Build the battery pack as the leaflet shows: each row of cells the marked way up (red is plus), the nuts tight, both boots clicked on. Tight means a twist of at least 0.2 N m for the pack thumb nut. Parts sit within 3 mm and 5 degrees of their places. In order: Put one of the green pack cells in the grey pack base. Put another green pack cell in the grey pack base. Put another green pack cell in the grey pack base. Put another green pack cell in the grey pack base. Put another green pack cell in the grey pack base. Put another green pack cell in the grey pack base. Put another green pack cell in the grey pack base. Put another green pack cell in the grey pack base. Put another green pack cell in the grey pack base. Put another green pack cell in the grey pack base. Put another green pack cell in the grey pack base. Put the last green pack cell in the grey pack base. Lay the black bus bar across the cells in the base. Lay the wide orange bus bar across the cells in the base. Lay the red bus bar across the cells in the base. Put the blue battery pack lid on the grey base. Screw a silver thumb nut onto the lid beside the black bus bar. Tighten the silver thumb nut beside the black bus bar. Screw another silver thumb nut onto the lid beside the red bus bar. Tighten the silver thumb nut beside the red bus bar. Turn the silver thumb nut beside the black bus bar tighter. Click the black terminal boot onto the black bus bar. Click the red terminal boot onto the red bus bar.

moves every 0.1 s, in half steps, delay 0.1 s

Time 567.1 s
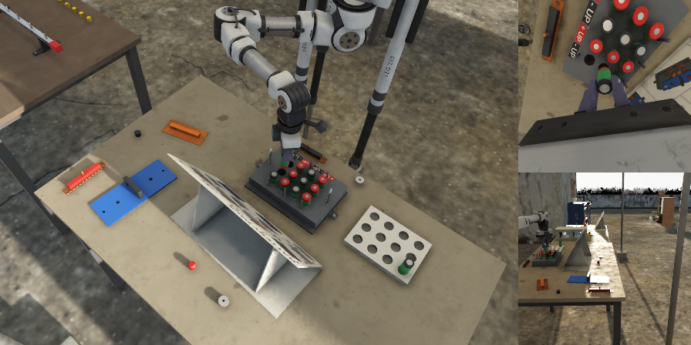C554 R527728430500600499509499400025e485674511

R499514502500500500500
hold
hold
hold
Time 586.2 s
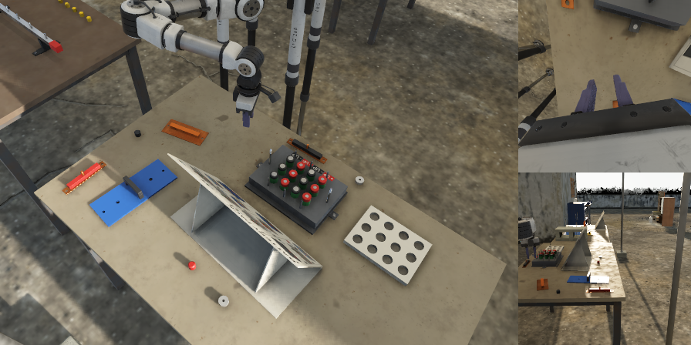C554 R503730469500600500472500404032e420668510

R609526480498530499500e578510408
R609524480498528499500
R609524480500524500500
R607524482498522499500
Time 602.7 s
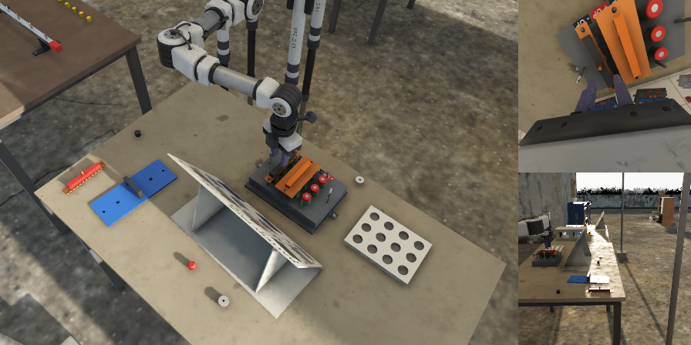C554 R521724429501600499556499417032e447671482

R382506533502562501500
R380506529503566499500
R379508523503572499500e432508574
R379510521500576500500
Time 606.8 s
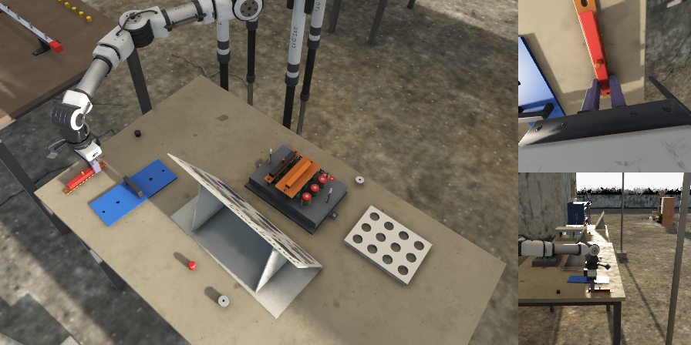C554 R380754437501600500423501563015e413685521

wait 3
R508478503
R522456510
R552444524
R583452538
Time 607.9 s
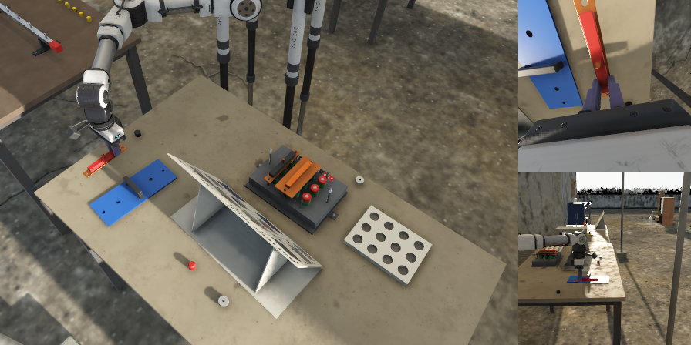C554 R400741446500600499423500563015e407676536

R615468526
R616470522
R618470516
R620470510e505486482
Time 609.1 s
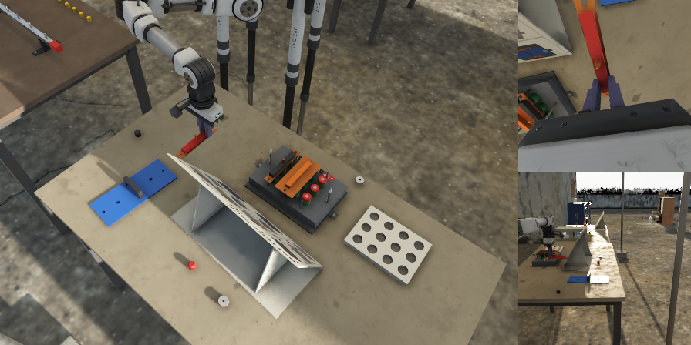C554 R475724450500600500423500564015e416663516

R618488470
R618490467
R615492463498500499500e569500414
R615492460
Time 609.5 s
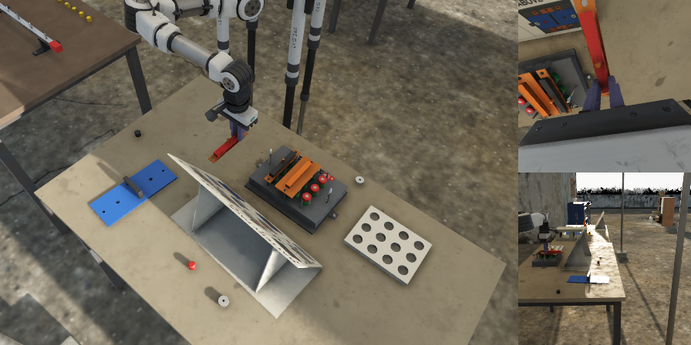C554 R499722445500600500423500564015e429661498

R614494458
R612496454
R611496453
R610498450
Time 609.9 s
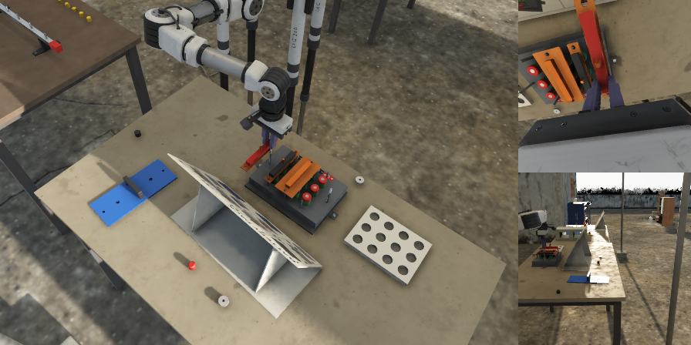C554 R522721436501600500423500564015e448661483

R610500447
R610506447
R606520449
R596536452
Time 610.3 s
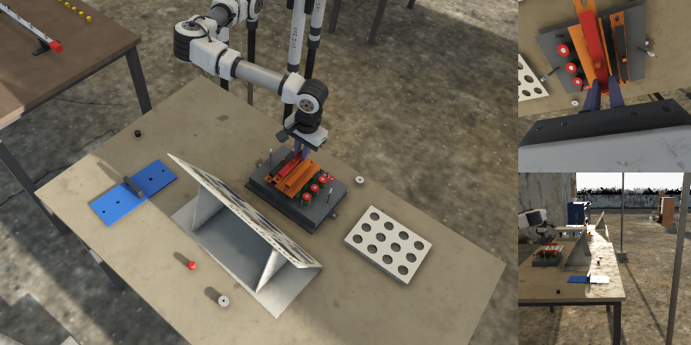C554 R545721426501600501423500564015e470663472

R567550463
R536554479
R510538492
hold
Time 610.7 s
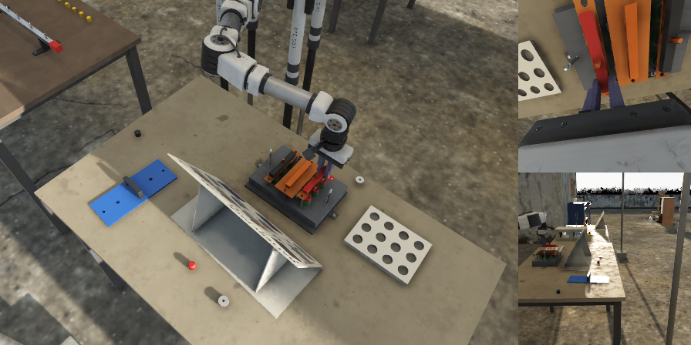C554 R557731420501600500423500564015e481668469

hold
R500500500
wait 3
R500502500
R500508500
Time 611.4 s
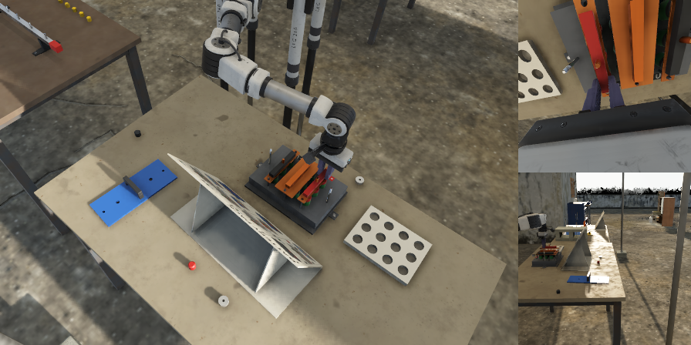C554 R557732420501600500423501564015e480668469

R500510500
R500510500
R500508500
R500508500
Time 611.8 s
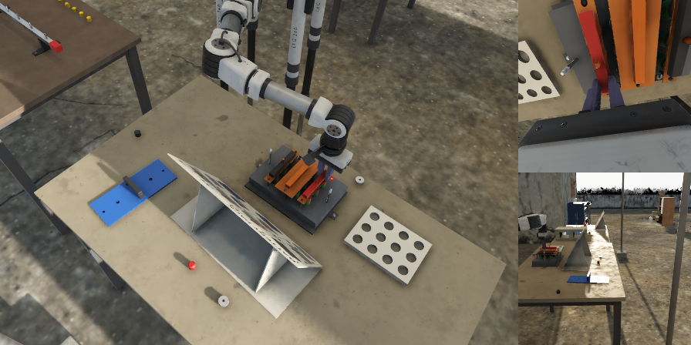C554 R557734420501600500423501564015e480669469

R500508500
R500508500500500500514
R500506500500500500513
hold
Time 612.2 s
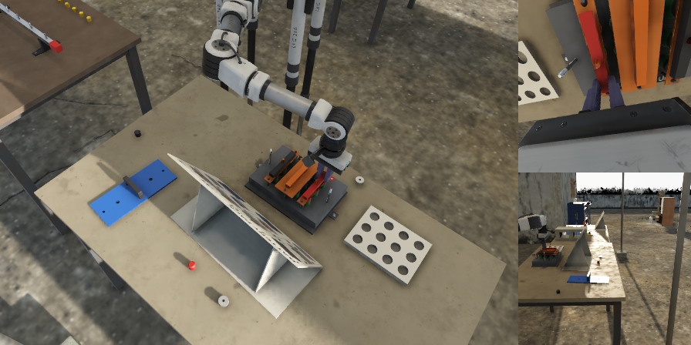C554 R557735420501600500423501564015e480670469

hold
hold
hold
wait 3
R500472500
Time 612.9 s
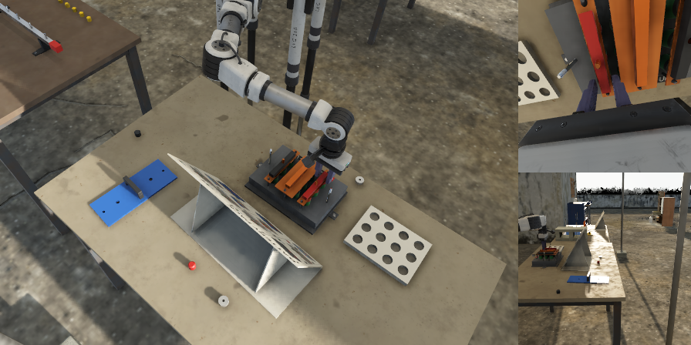C554 R557736420501600500423501564028e480670469

R497448501500500500504
R482438505498496499500
R459452513500490500500
R425470524500484500500e426490519
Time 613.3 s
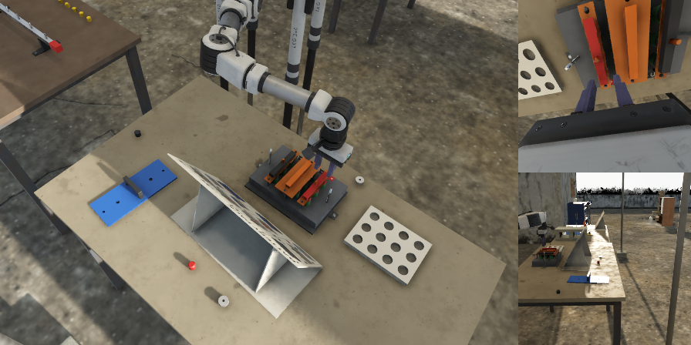C554 R555726421501600499422501563032e479666470

R401488534500480500500e402498529
R386500538500476500500
R385502537502474501500
R384502534502472501500
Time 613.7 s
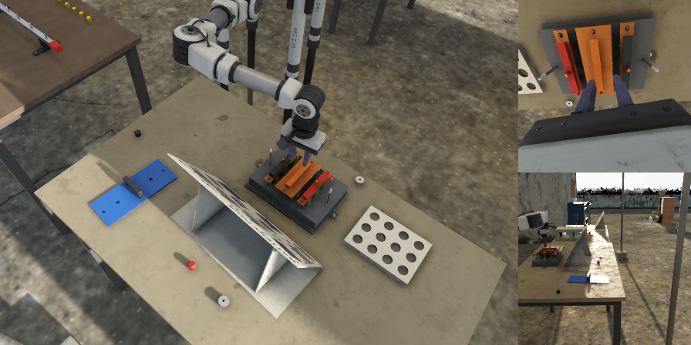C554 R532724428501600499413501548032e455664478

R384502534503470499500
R382502530501466498500
R383502528500464500500
R385504525502460501500
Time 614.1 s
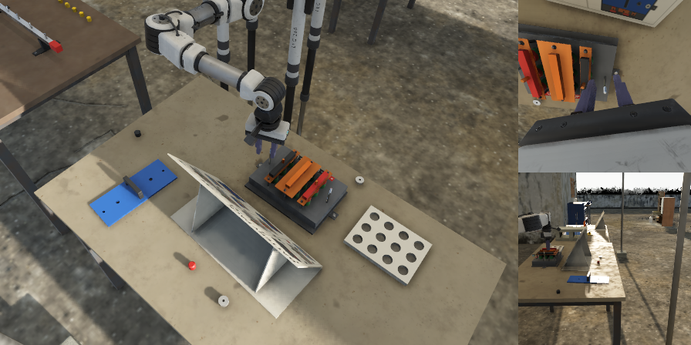C554 R508724434502600499404502527032e436665491

R386504524502460501500
R389506520502460501500
R389504516500460500500
R393506511500458500500
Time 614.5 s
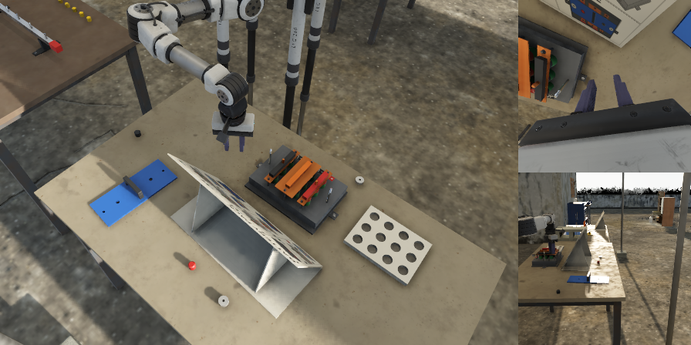C554 R485725438501600500400501499032e423666505

R391506507500460500500e457518562
R388508503500460500500e464520555
R386510499500460500500
R384510492500460500500
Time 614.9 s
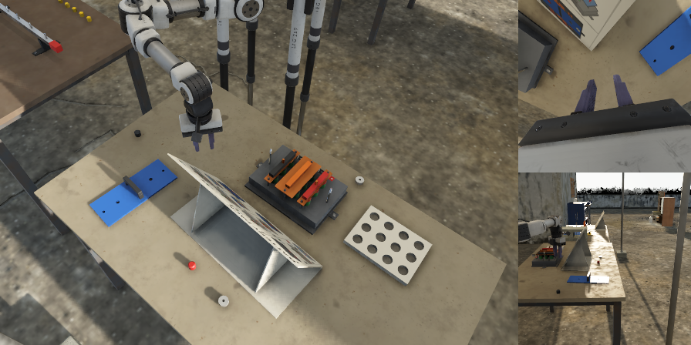C554 R466726438502600500403501474032e417669514

R383512487500462500500
R383514475500464500500
R386516465499466502500
R391518454499470502500
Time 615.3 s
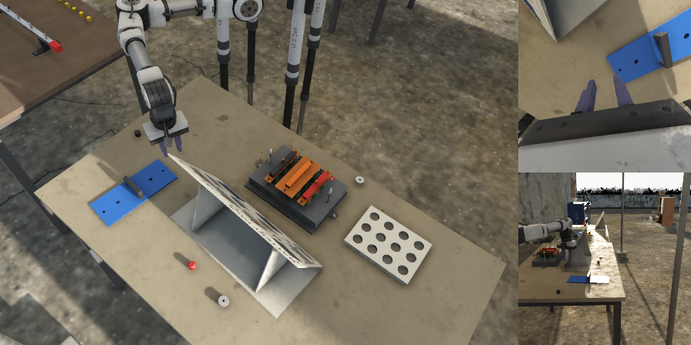C554 R442729435502600500413502450032e413672521

R397520446499474502500
R402530437499476502500
R412540437499478502500
R440550453499482502500
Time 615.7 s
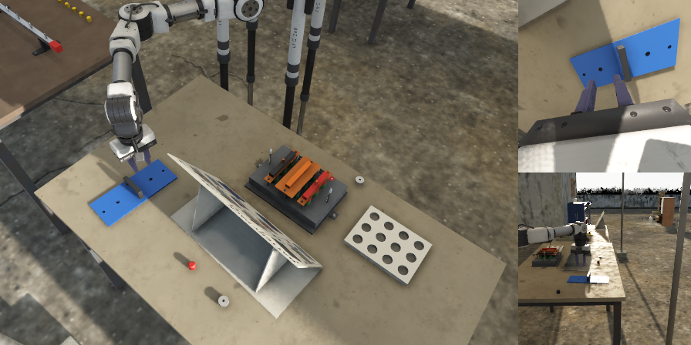C554 R419735422502600500425502434032e417676513

R466550472499488502500
R487536486499494502500
hold
hold
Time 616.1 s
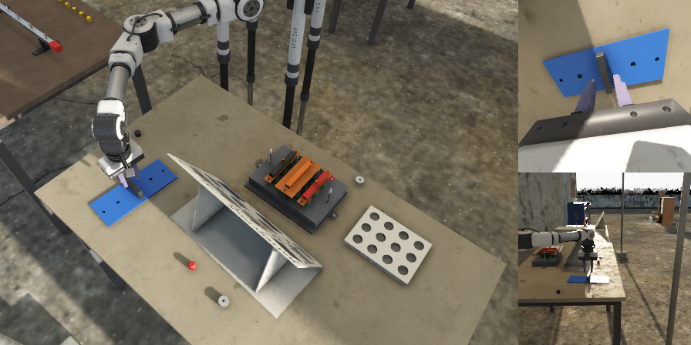C554 R415742418501600500429501430032e419680509

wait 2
R500500500
R500502500
R499510497500498500500
R501520496
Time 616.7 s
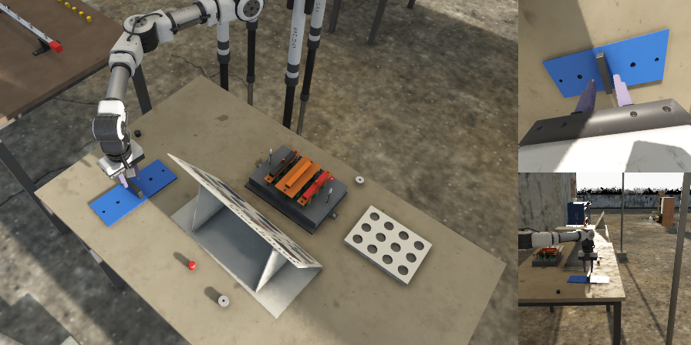C554 R415743418501600500429501430032e419680509

R501528496
R498530499
R498526499
R500518500
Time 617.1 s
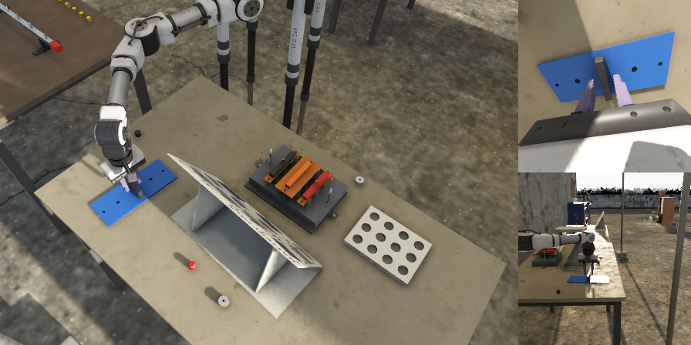C554 R415748418501600500429501429032e420683508

R500510500
hold
R500500500
R500498500500500500468
